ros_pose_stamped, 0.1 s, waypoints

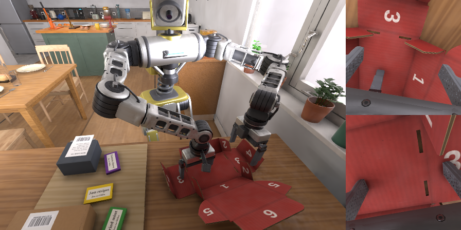R 434 -50 15, 1 0 -100, -5 -100 0, 110. L 482 112 116, 3 -6 -100, 99 -10 3, 110. Base. Camera 738 -285 564, -74 32 -59, 39 92 1
right_pose: {position: {x: 0.4335, y: -0.0502, z: 0.0150}, orientation: {x: 1.000, y: -0.024, z: 0.007, w: 0.000}}
right_gripper: {position: 0.1099}
left_pose: {position: {x: 0.4815, y: 0.1119, z: 0.1163}, orientation: {x: 0.740, y: 0.671, z: -0.010, w: 0.032}}
left_gripper: {position: 0.1098}
base: {forward: 0.0000, left: 0.0000, turn_left: 0.000}

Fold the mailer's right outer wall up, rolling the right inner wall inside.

right_pose: {position: {x: 0.4291, y: -0.0504, z: 0.0010}, orientation: {x: 1.000, y: -0.023, z: 0.000, w: 0.003}}
right_gripper: {position: 0.1100}
left_pose: {position: {x: 0.4828, y: 0.1048, z: 0.1143}, orientation: {x: 0.685, y: 0.728, z: -0.014, w: 0.024}}
base: {forward: -0.0002, left: 0.0000, turn_left: 0.000}
